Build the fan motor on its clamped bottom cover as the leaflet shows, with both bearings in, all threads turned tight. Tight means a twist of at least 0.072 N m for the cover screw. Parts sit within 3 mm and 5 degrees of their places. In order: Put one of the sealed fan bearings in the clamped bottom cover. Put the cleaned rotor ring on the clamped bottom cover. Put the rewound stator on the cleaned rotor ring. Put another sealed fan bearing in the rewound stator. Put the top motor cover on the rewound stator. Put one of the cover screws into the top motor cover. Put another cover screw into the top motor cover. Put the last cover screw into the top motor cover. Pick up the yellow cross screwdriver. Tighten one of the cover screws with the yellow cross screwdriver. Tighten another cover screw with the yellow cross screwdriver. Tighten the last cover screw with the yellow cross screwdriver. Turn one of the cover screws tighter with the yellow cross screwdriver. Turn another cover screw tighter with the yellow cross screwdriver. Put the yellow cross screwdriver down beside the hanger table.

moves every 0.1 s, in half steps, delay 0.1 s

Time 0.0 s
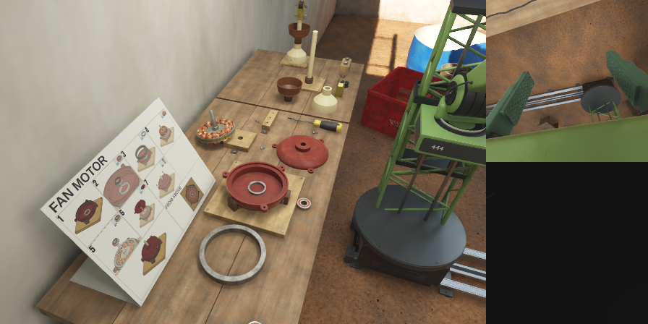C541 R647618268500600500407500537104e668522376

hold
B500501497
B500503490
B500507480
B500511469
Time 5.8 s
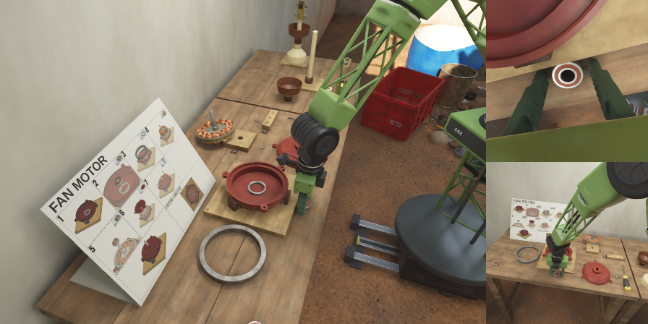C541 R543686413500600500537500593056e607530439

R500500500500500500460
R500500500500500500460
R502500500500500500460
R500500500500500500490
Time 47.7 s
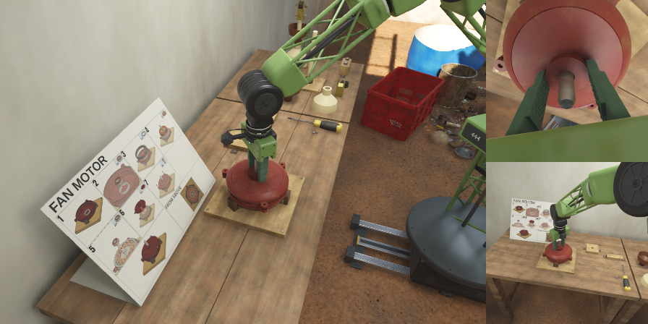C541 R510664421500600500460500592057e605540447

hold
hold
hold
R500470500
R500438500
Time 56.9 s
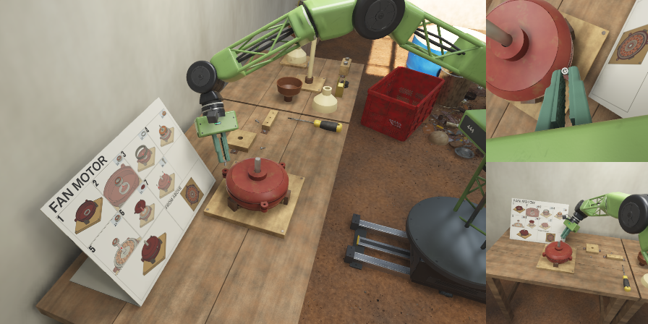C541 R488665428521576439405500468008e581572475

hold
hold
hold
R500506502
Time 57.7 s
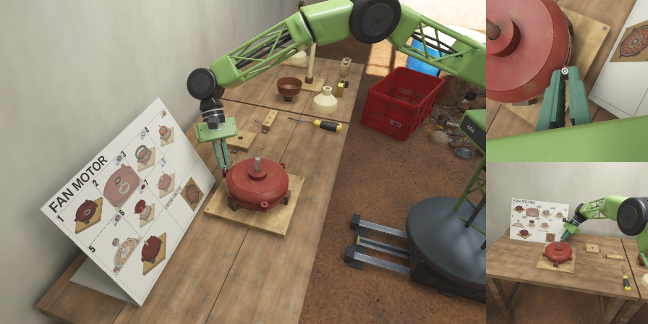C541 R488668428521576439405500468008e581573475

R500502500
hold
hold
R500500500500500500510
R500500500500500500506
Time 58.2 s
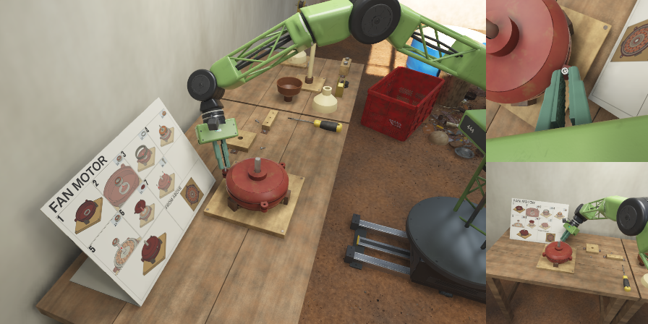C541 R489668428521576439405500468008e581573475

hold
hold
hold
hold
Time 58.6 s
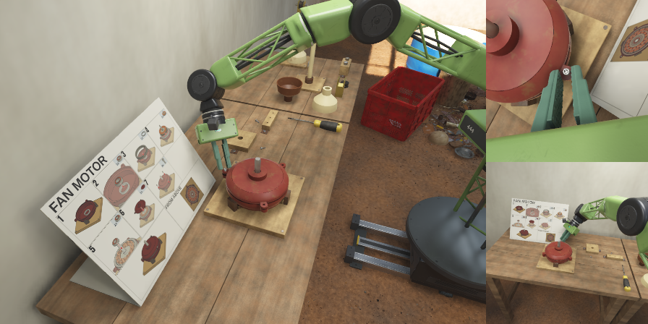C541 R489668428521576439405500468014e581573475

R498476502
R500454510502500502500
R509454539509496504503
R518472570514490509500
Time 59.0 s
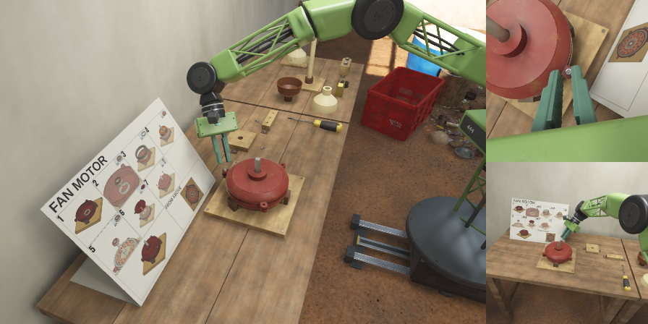C541 R489661432520578441406499467014e583568476

R524492591519486510500
R526498599519486512500
R526508601521486512500
R527510605521486512500
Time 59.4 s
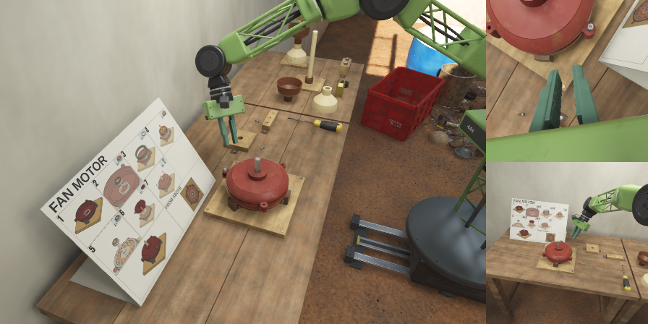C541 R494661450519586452409497459017e587560481

R526512601521486510500
R526514601519488510500
R526518601519488512500
R526518601521486512500
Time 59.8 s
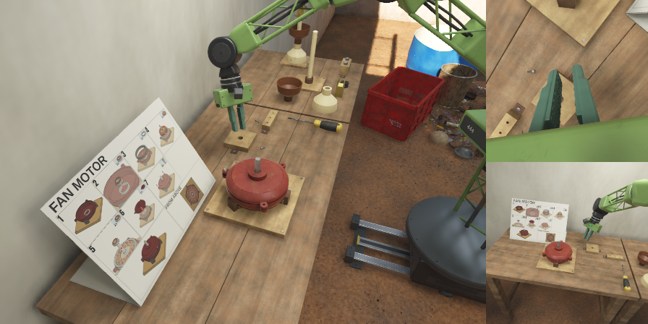C541 R500664474514594468414495449017e593550491

R526520601521486510500
R526522601519488510500
R526524601519488510500
R524528599519488510500
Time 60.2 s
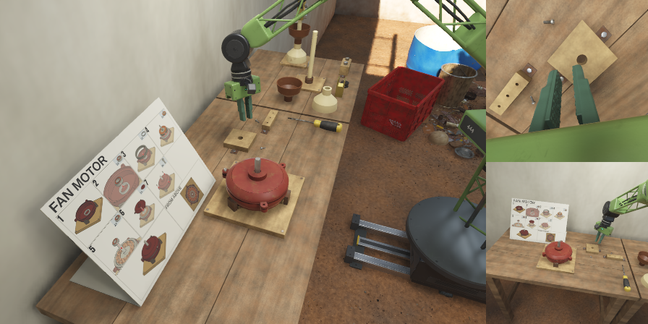C541 R505668493510598481419496441017e596546497

R523534595521488510500
R523536595519488512500
R520544582517488511500
R517546568514492507500
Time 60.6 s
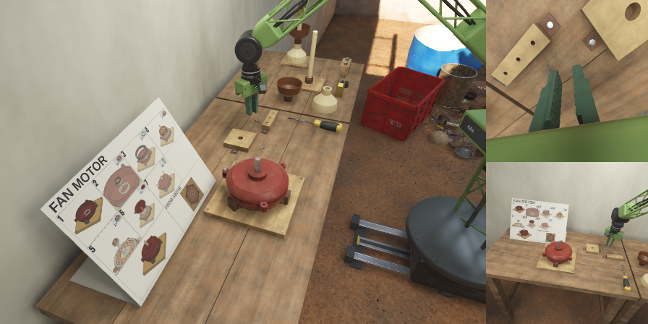C541 R511677516502600496426498433017e600542506

R511542541509494504500
R507530521
R502516508
hold
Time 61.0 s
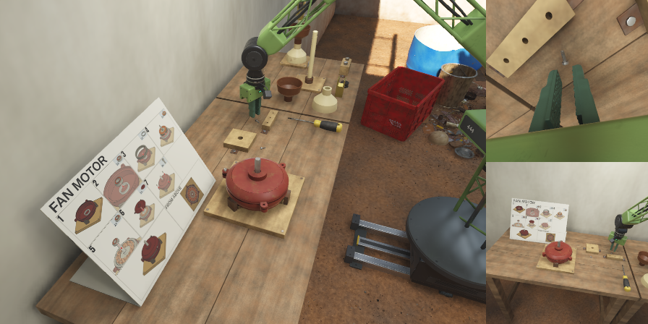C541 R512683522500600499428500431017e599544508

hold
hold
R500514500502504500500
R502524498
R502528498500504500500
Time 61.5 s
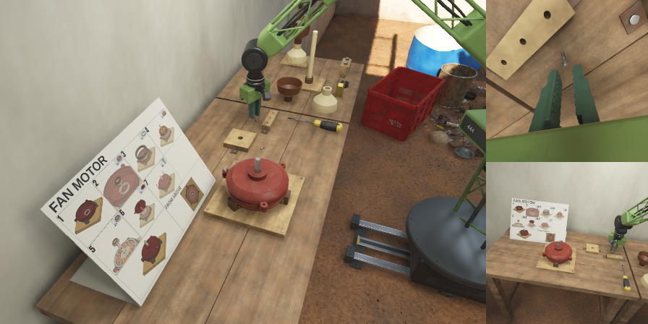C541 R512685522500600500426500432017e598545508

R502522500
hold
R500504500
R500502500500500500483
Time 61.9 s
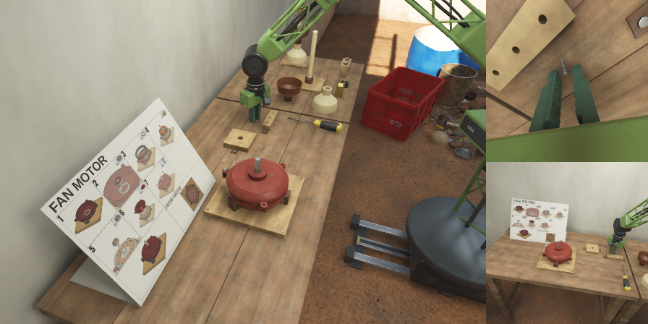C541 R512689522500600500426500433017e597547508

hold
hold
hold
hold
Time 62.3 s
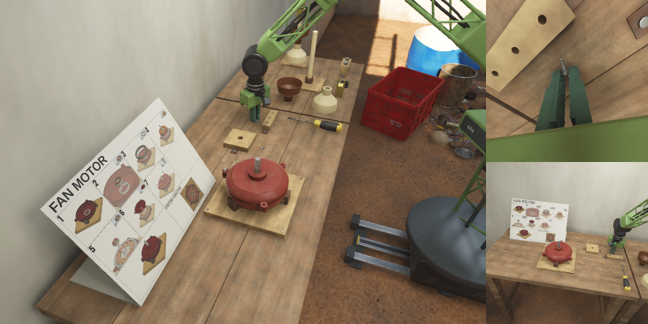C541 R512689522500600500426500433008e596548508

hold
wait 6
R500476500
R500450498498502500500
R501438487492520502500
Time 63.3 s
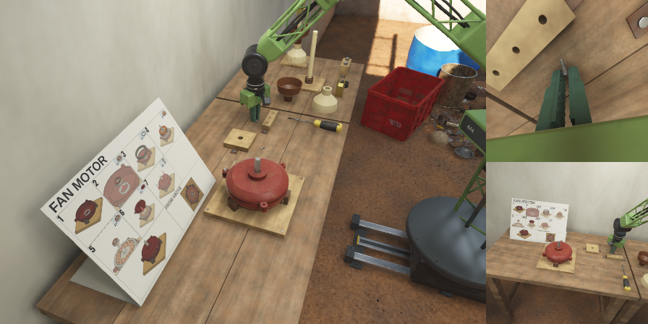C541 R512688522500600500426500433008e597547508

R503448477484538502500
R504458470479550498500
R507468466475556497500
R505476460474560493500
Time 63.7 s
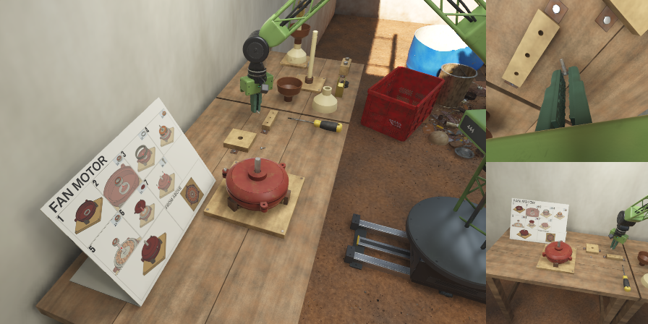C541 R513676517498600491412494453008e602540509

R505476460472558492500
R505480458471556488500
R507480459470556486500
R507480457470556486500
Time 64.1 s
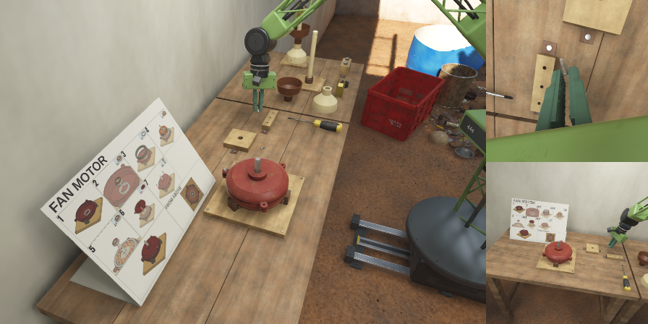C541 R514670508496595470400496502008e605536511

R505482458470556484500
R505484458469554480500
R505484458469552478500
R507484457469550478500
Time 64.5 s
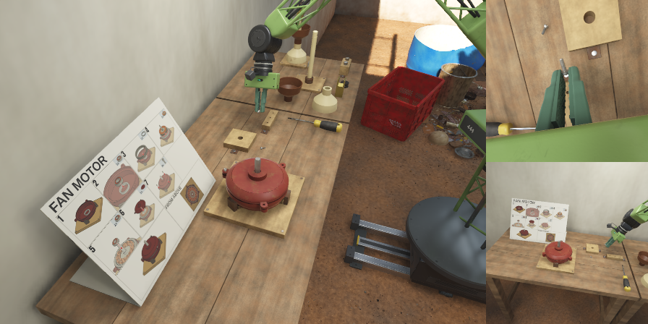C541 R515667500492589454408511537008e606535512

R507486457468550476500
R507486457468550474500
R507486457467548472500
R506486456467546471500
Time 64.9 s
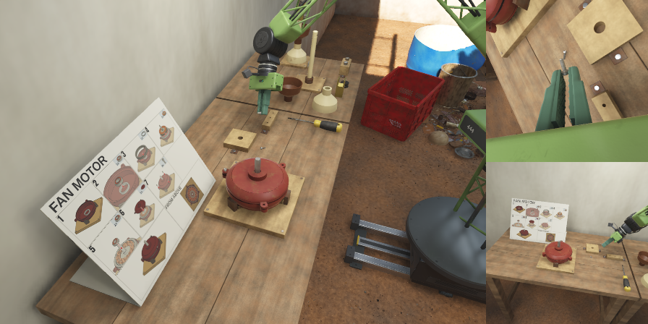C541 R517664491487578439432538563008e607534513

R505488456466546469500
R505488458466546469500
R507488457466544469500
R505488458466542467500
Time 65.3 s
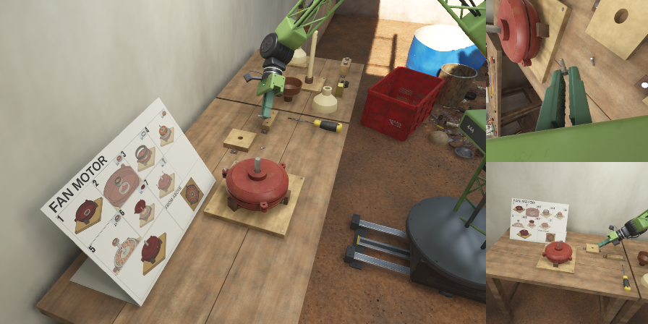C541 R518661480478564426472569567008e608534512

R505490458464540465500
R505490458464540465500
R505490458465540465500
R507490457465540463500
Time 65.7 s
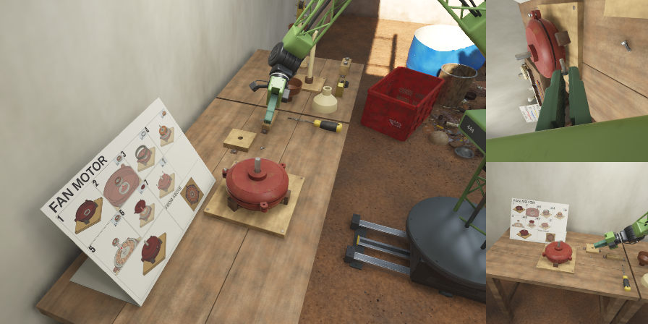C541 R519658471469550419511586549008e607534509

R507490457463538463500
R505492456463536463500
R505492456461536464500
R505492458461536464500
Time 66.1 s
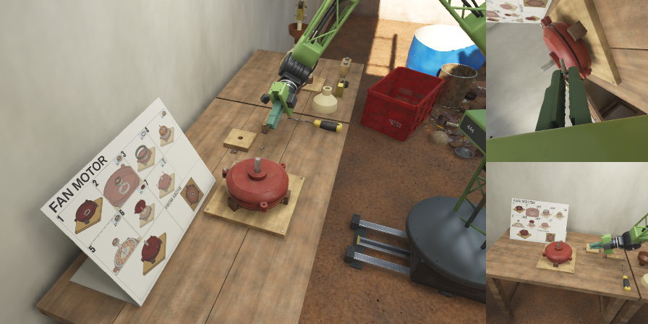C541 R521656463460539417542588522008e607534506

R507492457461534462500
R506494456461534462500
R506496456461534464500
R506496454461534464500
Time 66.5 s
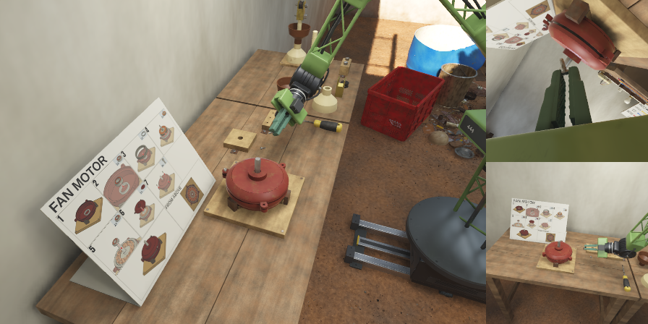C541 R522655453448529420566573483008e606533499

R506496456459534464500
R506496454457532464500
R506498454457532464500
R505500456458532466500
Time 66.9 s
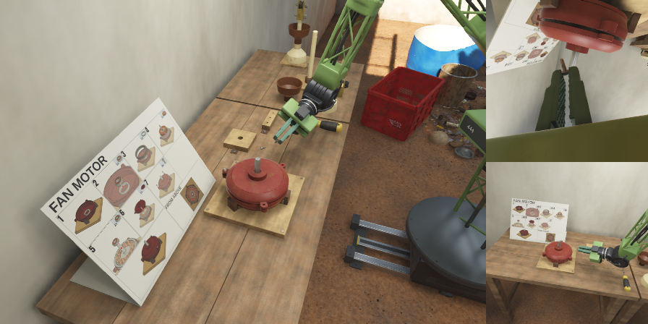C541 R523654444435521427574542447008e606533489

R505504458458532468500
R506512464466526475500
R504516470478518482500
R503524485490508490500
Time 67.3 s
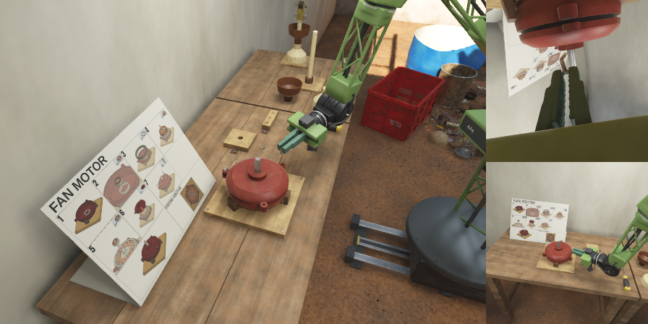C541 R525656434424517438564504423008e605534475

R501526494
R500518500
hold
hold
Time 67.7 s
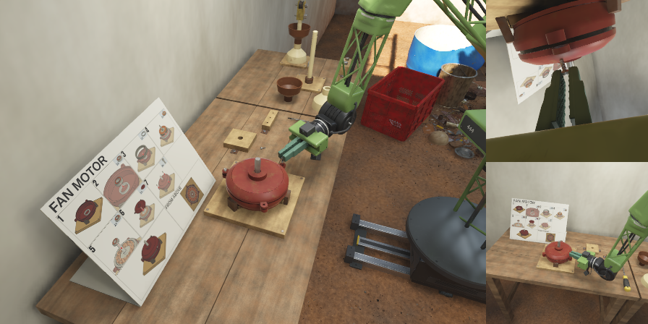C541 R525660433423517439562500422008e603537474

R500502500
hold
hold
R500506500
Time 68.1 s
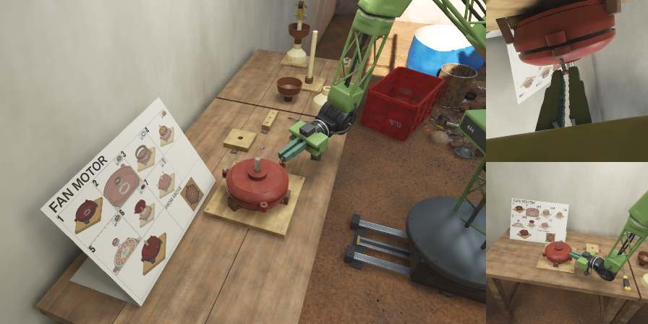C541 R525660433423518439562500422008e603537474

R500512500
R500514500498500500500
R500512500
R500518500
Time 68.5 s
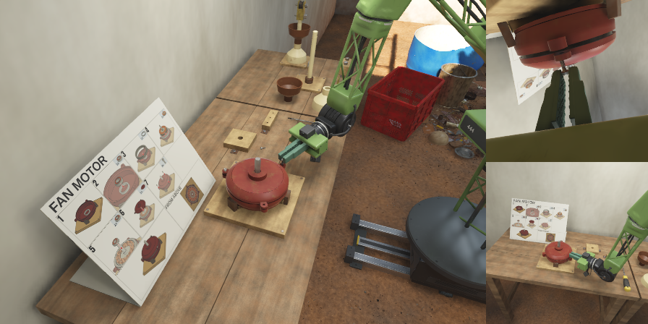C541 R525661433423516438562500422008e601539474

R500522500
hold
R500516500
hold
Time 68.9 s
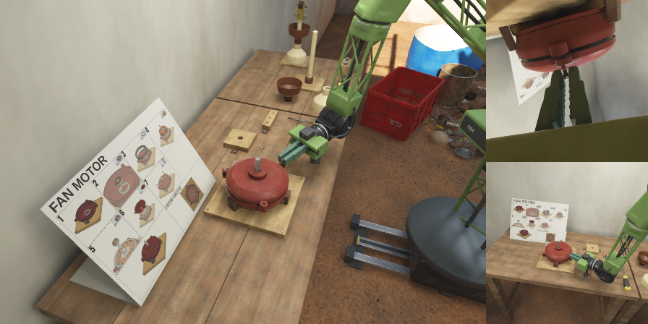C541 R525662433423515438563500422008e600540474

hold
R500504500
R500496500
R500488500
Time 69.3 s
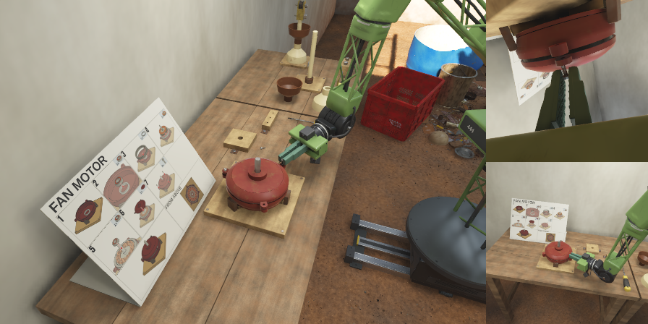C541 R525663433423517438562500422008e601540474

R500482500
R500486500
hold
hold
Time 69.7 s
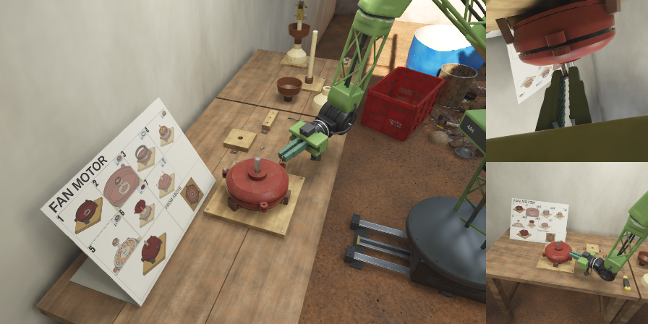C541 R525660433423517438562500422008e603537474

hold
R500506500
R500512500
R500514500
R500512500
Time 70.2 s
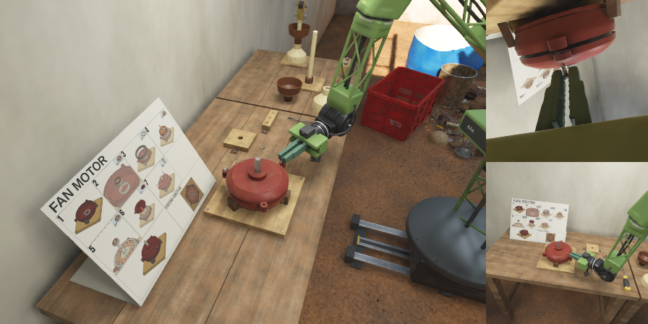C541 R525662433423517438562500422008e602538474

R500512500
R500512500
hold
hold
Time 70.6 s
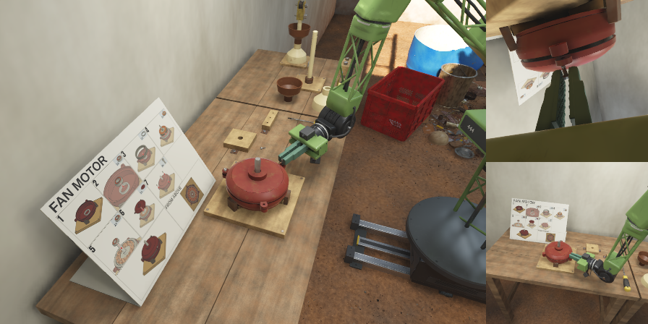C541 R525663433423516438563500422008e600540474

R500512500
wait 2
R500504500
R500496500
R500488500
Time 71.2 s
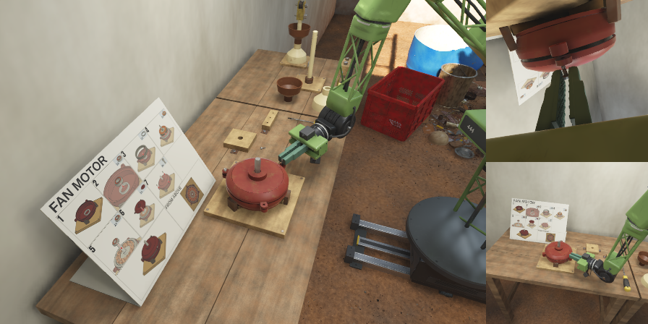C541 R525662433423517438563500422008e601540474

R500480500
hold
hold
hold
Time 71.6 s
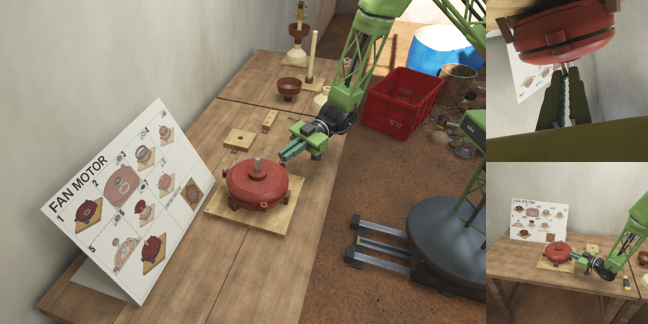C541 R525660433423517438562500422008e603537474

hold
R500504498498500500500
R500508498494502501500
R500510498493502504500
R500508498493500504500
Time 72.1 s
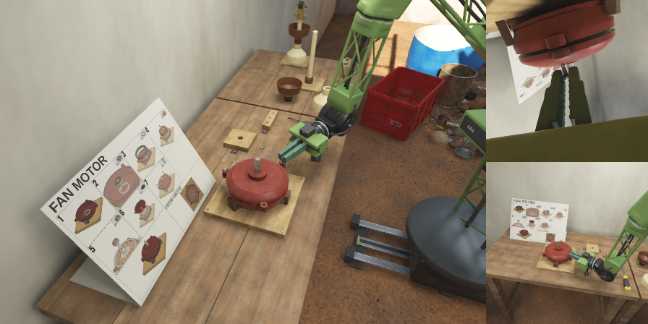C541 R525661433423516438562498422008e602539474

hold
R500502500498500500500
hold
hold
